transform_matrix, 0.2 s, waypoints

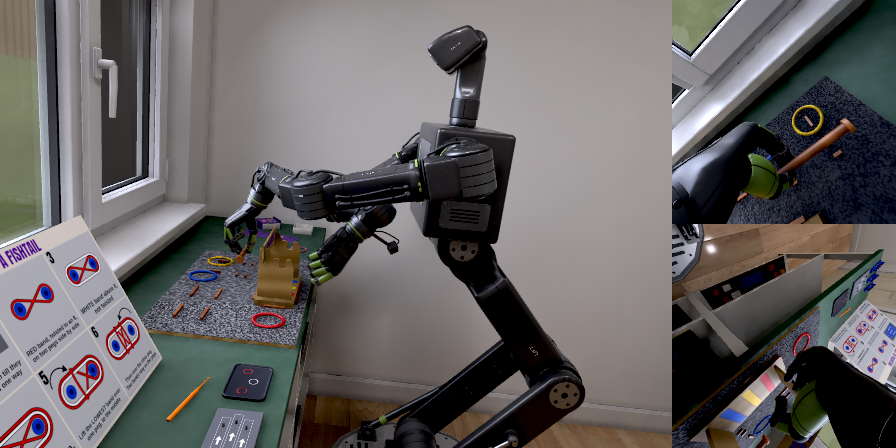R 339 34 92, 72 -44 -54, 17 86 -48, 11, tips 17 28 106, 18 66 108, 6 43 74, -10 40 66, -21 39 60. L 536 -122 79, -19 1 -98, -98 4 19, 9, tips 15 -35 124, 23 -59 125, 7 -58 125, -10 -43 56, -22 -42 51. Base. Camera 285 1239 515, 1 -97 -24, -99 -3 10
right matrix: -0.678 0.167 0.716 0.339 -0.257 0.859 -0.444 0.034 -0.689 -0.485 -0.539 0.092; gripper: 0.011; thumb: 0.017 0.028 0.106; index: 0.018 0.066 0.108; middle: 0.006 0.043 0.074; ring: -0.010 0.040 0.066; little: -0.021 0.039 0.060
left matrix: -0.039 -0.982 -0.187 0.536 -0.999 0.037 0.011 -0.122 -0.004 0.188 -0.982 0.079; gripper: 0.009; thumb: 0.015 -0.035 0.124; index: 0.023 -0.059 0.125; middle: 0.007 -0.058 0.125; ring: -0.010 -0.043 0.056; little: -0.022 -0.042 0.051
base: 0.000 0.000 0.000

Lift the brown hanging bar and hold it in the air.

right matrix: -0.736 0.268 0.622 0.332 -0.050 0.894 -0.444 0.057 -0.676 -0.358 -0.644 0.087; middle: 0.006 0.044 0.074
left matrix: -0.177 -0.971 -0.161 0.537 -0.984 0.175 0.029 -0.115 -0.001 0.163 -0.987 0.108; gripper: 0.000; thumb: 0.015 -0.046 0.120; index: 0.022 -0.054 0.123; middle: 0.006 -0.052 0.122; ring: -0.010 -0.043 0.055; little: -0.021 -0.041 0.052
